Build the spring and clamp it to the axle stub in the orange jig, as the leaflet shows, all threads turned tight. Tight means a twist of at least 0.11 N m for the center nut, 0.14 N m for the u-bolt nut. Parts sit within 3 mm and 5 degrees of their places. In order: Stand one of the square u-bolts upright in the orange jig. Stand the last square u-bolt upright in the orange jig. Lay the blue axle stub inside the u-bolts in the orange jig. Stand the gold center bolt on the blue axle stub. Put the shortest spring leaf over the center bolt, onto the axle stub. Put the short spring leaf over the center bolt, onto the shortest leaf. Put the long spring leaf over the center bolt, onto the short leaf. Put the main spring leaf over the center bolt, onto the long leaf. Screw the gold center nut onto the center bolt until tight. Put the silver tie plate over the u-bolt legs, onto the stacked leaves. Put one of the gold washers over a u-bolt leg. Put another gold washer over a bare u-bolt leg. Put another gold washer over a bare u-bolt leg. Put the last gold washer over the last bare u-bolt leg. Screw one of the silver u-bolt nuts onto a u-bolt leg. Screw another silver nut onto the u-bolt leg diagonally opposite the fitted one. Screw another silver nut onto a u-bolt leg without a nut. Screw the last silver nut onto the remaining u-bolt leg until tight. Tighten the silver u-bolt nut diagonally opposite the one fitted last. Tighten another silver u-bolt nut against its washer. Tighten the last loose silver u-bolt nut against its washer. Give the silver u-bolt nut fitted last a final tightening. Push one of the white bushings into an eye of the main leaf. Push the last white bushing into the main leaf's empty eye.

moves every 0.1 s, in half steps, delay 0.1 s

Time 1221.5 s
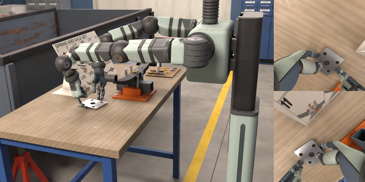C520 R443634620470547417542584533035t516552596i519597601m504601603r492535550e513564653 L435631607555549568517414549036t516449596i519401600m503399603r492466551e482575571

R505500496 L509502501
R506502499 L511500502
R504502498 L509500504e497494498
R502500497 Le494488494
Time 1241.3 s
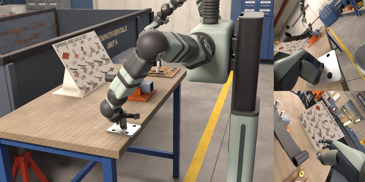C520 R513595708501600500400501509035t516552596i537597597m504600604r492535550e573503667 L481645542513596524499524403000t518463568i515462604m505463562r492466556e508550480

L526498493
L529498492i500499500e496486509
L526498493e495482511
L520500494e494486510
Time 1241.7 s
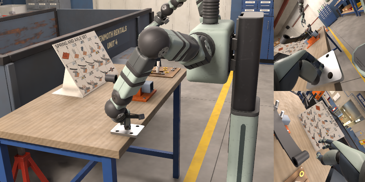C520 R513595708501600500400501509035t516552596i537597597m504600604r492535550e573503667 L484645541513596524499524403000t518463568i515462604m505463562r492466556e509548481

L515498495e495490508
L511498498i500498500
hold
L502490501i499498500
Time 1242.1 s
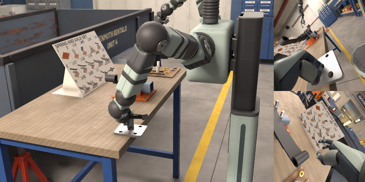C520 R513595708501600500400501509035t516552596i537597597m504600604r492535550e573503667 L488645539513596524498524403000t518463568i515462604m505463562r492466556e508545482

L497480501i499497500e494480513
L497464501e495462523
L501454503i500498501e499454528
L501458503e503460525
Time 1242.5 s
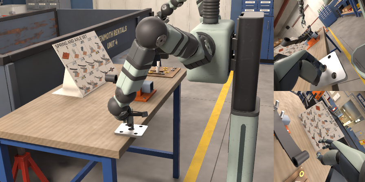C520 R513595708500600500400500509035t516552596i537597597m504600604r492535550e573503667 L487642539513596524499524403000t518463568i515462604m505463562r492466556e508541485

L502470501e501472520
L502482501e499482513
L501492498e494492510
L501498498e493498507
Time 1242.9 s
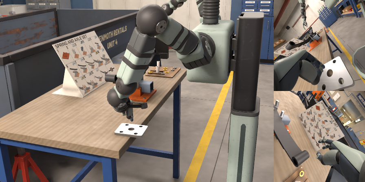C520 R513595708500600500400500509035t516552596i537597597m504600604r492535550e573504667 L487634540513596524498524403000t518463568i515460605m505463562r492466556e508534489

hold
hold
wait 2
B499499500
B494494500
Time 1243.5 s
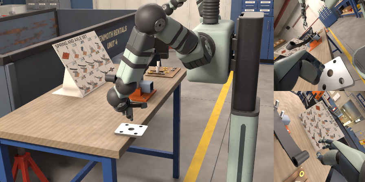C520 R513595708500600500400501509035t516552596i537597597m504600604r492535550e573503667 L487634540513596524498524403000t518463568i515460605m505463562r492466556e507533490

B487487500
B481480500
B475474500
B469469499
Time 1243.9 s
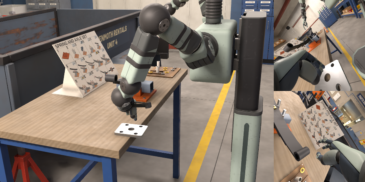C520 R519595711501600500400501509035t516552596i537597597m504600604r492535550e579503670 L493634542513596524499524403000t518463568i515460605m505463562r492466556e514533493

B463464499
B459459499
B456455500
B454453500
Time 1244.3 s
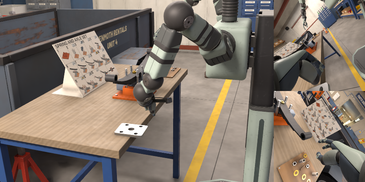C520 R539595720501600500400501510035t516552596i537597597m504600604r492535550e599503679 L512634551513596524498524403000t518463568i515460605m505463562r492466556e533533502

B452451500
B451450499
B450450499
B451451499
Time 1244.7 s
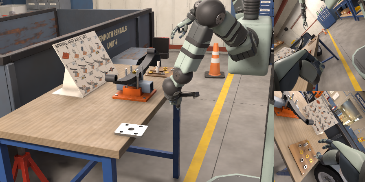C520 R562595731501600500400501510035t516552596i537597597m504600604r492535550e625503691 L535634562513596524498524403000t518463568i515460605m505463562r492466556e559533515

B453452500
B456454500
B459458500
B463463499
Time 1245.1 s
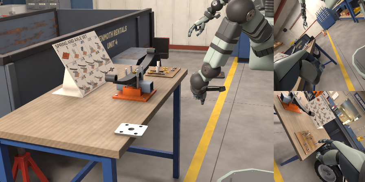C520 R592595745500600500400500510035t516552596i537597597m504600604r492535550e651504704 L565634577513596524498524403000t518463568i515460605m505463562r492466556e585533527

B468468499
B473473500
B479479500
B486486500
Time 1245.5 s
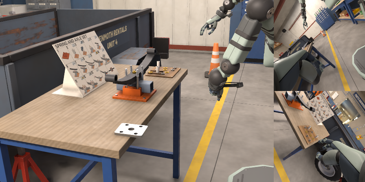C520 R609595753500600500400500510035t516552596i537597597m504600604r492535550e669504712 L582634585513596523498524403000t518463568i515460605m505463562r492466556e603533536

B493493500
hold
hold
hold
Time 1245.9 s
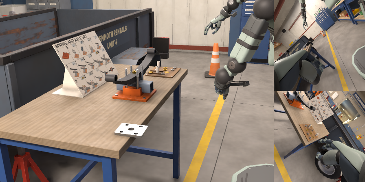C520 R616595756500600499400500510035t516552596i537597597m504600604r492535550e675504715 L589634588513596523498524403000t518463568i515460605m505463562r492466556e608533538

hold
hold
hold
hold
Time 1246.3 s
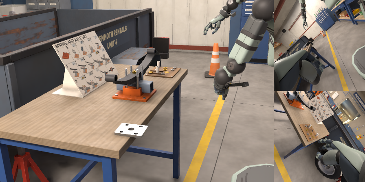C520 R615595756501600500400501510035t516552596i537597597m504600604r492535550e675503714 L588634587513596524498524403000t518463568i515460605m505463562r492466556e608533538

hold
hold
R503508499e499510502 L503508499e500510500
R504522500e499524502 L503522499e500524500
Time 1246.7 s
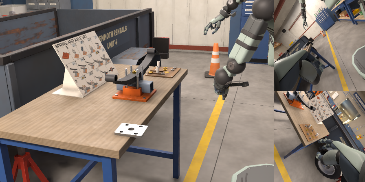C520 R615595756501600500400501510035t516552596i537597597m504600604r492535550e675503714 L588634587513596524498524403000t518463568i515460605m505463562r492466556e608533538

R503538499e499538502 L502536501e498538499
R502548501e495544504 L502548501e496548500
R502550501e495546504 L502550501e494550498
R503546499e496544502 L502546501e497548498
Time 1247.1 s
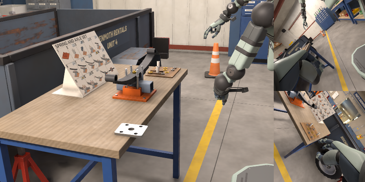C520 R615601756500600500400500510035t516552596i537597597m504600604r492535550e674510715 L588640587513596524498524403000t518463568i515460605m505463562r492466556e607541538

R503540499e499542502 L503540499e500542500
R503538499e500542500 L503538499e500540500
R502540501e500542500 L502538501e500542500
R502542501e497544501 L502540501e500542500
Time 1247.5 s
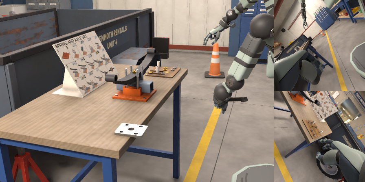C520 R615612756500600500400500510035t516552596i537597597m504600604r492535550e674519715 L588651587513596524498524403000t518463568i515460605m505463562r492466556e607550538

R502534501e499542497 L502534501e503538502
R503520499e504532493 L503520499e505524503
hold
hold
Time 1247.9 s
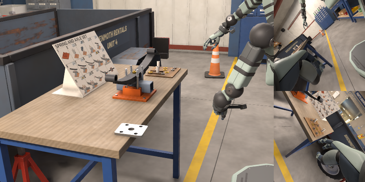C520 R615620756501600500400501510035t516552596i537597597m504600604r492535550e675528714 L588658587513596524498524403000t518463568i515460605m505463562r492466556e608558538

hold
L500502500
hold
Lt501489507i502494502m500503502r500502504
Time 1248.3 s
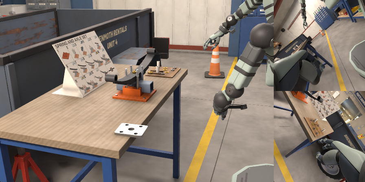C520 R615619756500600500400501510035t516552596i537597597m504600604r492535550e675528714 L588658587513596524498524403000t518463568i515460605m505463562r492466556e608558538

Lm500499506r499499508
Lt501489506i501494502m499497508
Lt501489506i501489502m499497508r498498508
Lt501489505i500489501m499496508r499497508
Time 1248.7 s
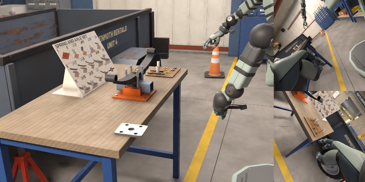C520 R615619756500600500400501510035t516552596i537597597m504600604r492535550e675528714 L588659587513596524498524403000t518455574i517449608m505463567r491466562e608558538

Lt501491506i500489501m500495508r499496508
Lt500495508i500490500m500494508r500495508
Lt499498509i500490499m500494508r500495508
Lt499500508i500490499m500493507r500494507
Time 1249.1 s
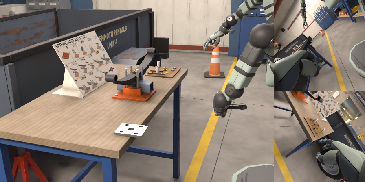C520 R615619756500600500400501510035t516552596i537597597m504600604r492535550e675528714 L588659587513596524498524403000t519447582i517434609m504458577r490463571e608558538

Lt499502507i500490499m500492507r500493507
Lt499502505i500490498m500492507r500493507
Lt499502504i501490498m500491506r500492506
Lt499501503i501490498m500490506r500491506
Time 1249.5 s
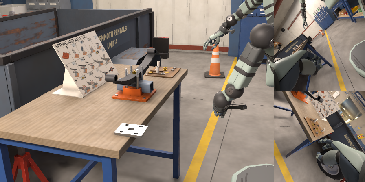C520 R615619756500600500400501510035t516552596i537597597m504600604r492535550e675528714 L588659587513596524498524403000t517447591i517424608m504449587r490455581e608558538

L499500497499496497500t500502503i501491498m500490505r500491505
L493500493495486490500t500502503i500492498m500489504r500490505e492498509
L484502487491472480500t499503503m500490504r500491504e487498513
L475506484490460472500m500492503r500493504e483500515
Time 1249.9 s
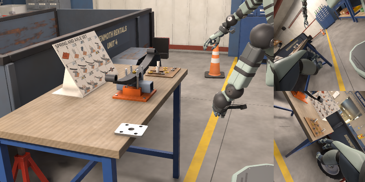C520 R615619756500600500400500510035t516552596i537597597m504600604r492535550e675528714 L587659586515596523503523403011t517449595i518414605m504437593r490444588e607558538

L468508479487448465500m500494503r500495503e492502505
L461506475487440461500m500495503r500497503e503508492
L458504473488434459500r500497503
L456502472491432459500m500496503r500497503e500508493
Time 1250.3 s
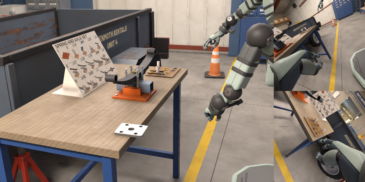C520 R615620756501600500400501510035t516552596i537597597m504600604r492535550e675528714 L581660582531592523541509409018t516451597i517413605m504428597r490437592e606558539

L454500472494432461500m499496502r500497503e498506496
L452502474498432463500m499496502r500497503
L451500473499430464500m500496502r500496502e503510492
L449496472503430466500m500496502r500496502e499506497
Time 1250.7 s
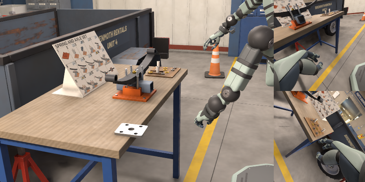C520 R615620756501600500400501510035t516552596i537597597m504600604r492535550e675528714 L571660577542582538579487440021t516452597i517412605m503423600r490433596e607560537

L449494472504432467500m500496502r500496502e498508496
L449494472508432469500m500496502r500496502e498506496
L447492468511432472500m500496502r500496502e500510493
L448492466513432473500m500496502r500496502e502508494
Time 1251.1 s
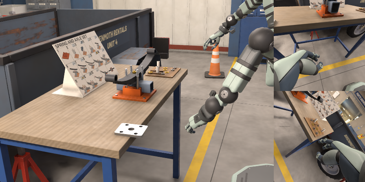C520 R615619756500600500400500510035t516552596i537597597m504600604r492535550e675528714 L560659571536571561593467484024t516452597i517412605m503418603r490428599e607561537

L446490465513432475500m500496501r500496502e499506497
L448486466517434478500m500495501r500496501e502508494
L449486465520436480500r500496501e499510494
L448484462522436481500r500495501e502508494
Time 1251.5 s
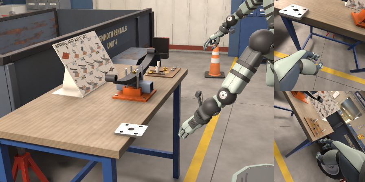C520 R615619756500600500400501510035t516552596i537597597m504600604r492535550e675528714 L549657565516560579585451520026t515452597i517412605m503414605r490423601e607563535

L449484460525436480500e502508494
L451482461526436481500r500496501e502508494
L452482460527438484500r500496500e499506497
L453478458530438486500r500496500e499506497
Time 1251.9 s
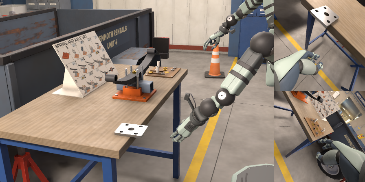C520 R615619756500600500400501510035t516552596i537597597m504600604r492535550e675528714 L535653556480543588557432546028t515452597i517412605m503411605r490417602e607564534

L456478457534440488500r500495500e500508496
L458476459535440489500e502508494
L460476458537440491500r500497500e502508494
L460474458540442490500e502508494
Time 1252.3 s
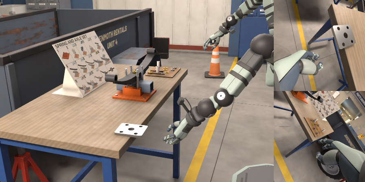C520 R615619756500600500400501510035t516552596i537597597m504600604r492535550e675528714 L524648547445526580529416547028t515452597i517412605m503411605r490412602e608566533

L462474459541444491500e502510494
R502500501 L467474459542446494500e502510494
L471474464541452495500e502510494
L476478470538458496500e498506499
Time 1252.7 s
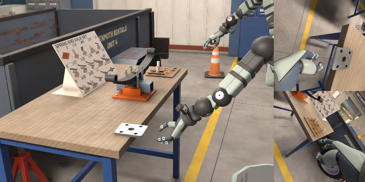C520 R615620756501600500400501510035t516552596i537597597m504600604r492535550e675528714 L514643537418509556507404526028t515452597i517412605m503411605r490410602e608568531

L484482478531468496500e499506497
L491486485523478498500e503506495
L494490491514486500500
L498496496507492500500
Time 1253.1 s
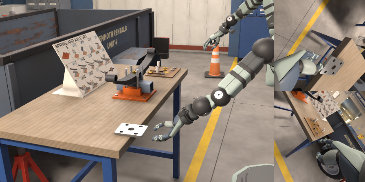C520 R615619756501600500400501510035t516552596i537597597m504600604r492535550e675528714 L510639532407501537501400506028t515452597i517412605m503411605r490410602e609569530

hold
hold
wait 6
L503496502
hold
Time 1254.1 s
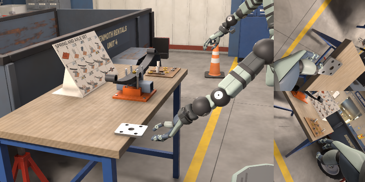C520 R615619756501600500400501510035t516552596i537597597m504600604r492535550e675528714 L509638530405500533501400501028t515452597i517412605m503411605r490410602e609570530

hold
L502496501
hold
Lt502494496i501494498m500495500r499497499
Lt502492494
hold
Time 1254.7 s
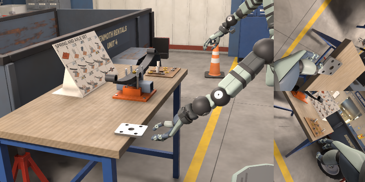C520 R615619756501600500400501510035t516552596i537597597m504600604r492535550e675528714 L509638531405500533501400501028t515452597i518412605m503410605r490410602e609569530

Lr500499500
Lt501498499
hold
Lt501500500
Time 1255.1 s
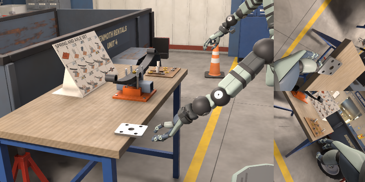C520 R615619756501600500400501510035t516552596i537597597m504600604r492535550e675528714 L509638531405500533501400501025t518444592i518407603m503406605r489407601e609569530

Lt502500500
Lt502501501
Lt502501501
Lt502502501
Lt502502502
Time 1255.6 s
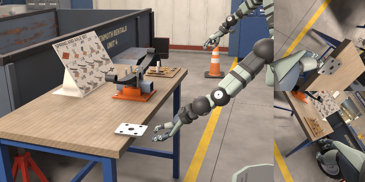C520 R615619756501600500400501510035t516552596i537597597m504600604r492535550e675528714 L509638531405500533501400501025t520445592i518407603m503406605r489407601e609569530

Lt503502502
Lt506495496
Lt503505503
Lt503507504
Lt504508504
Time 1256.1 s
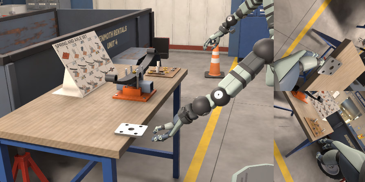C520 R615619756501600500400501510035t516552596i537597597m504600604r492535550e675528714 L509638531405500533501400501025t526444592i518407603m503406605r489407601e609569530

Lt503506503
Lt502505502
Lt502503502
hold
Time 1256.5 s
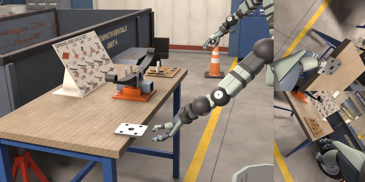C520 R615619756501600500400501510035t516552596i537597597m504600604r492535550e675528714 L509638531405500533501400501034t529453597i518407603m503406605r489407601e609569530

Lt502501501
Lt502502501
Lt502501501
Lt502500500
hold
Lt501500499
L499498502t501499499
L495498504t501498498
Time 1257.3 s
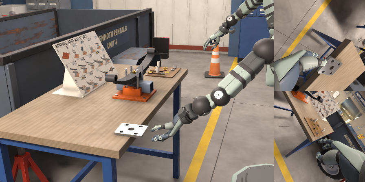C520 R615619756501600500400501510035t516552596i537597597m504600604r492535550e675528714 L509638531405500533501400501036t533456599i518407603m503406605r489407601e609569530

L494498506502498501500t501497498
L494498506t501497498
L493500503t501498498
L493498503
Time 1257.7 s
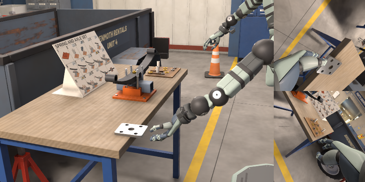C520 R615619756501600500400501510035t516552596i537597597m504600604r492535550e675528714 L507638531405499532501400500034t534453597i518407603m503406605r489407601e608570530

L495498504t501500499
L494498506t502500500
L492498505
L495498504t502501500
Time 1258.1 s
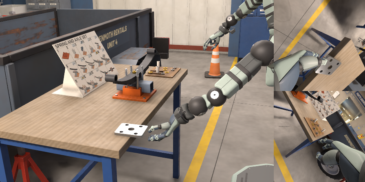C520 R615619756501600500400501510035t516552596i537597597m504600604r492535550e675528714 L506638532405499532501400500033t535452595i518407603m503406605r489407601e607571531

Lt502502501
Lt502502501
L502498501t502502501
Lt502502501
hold
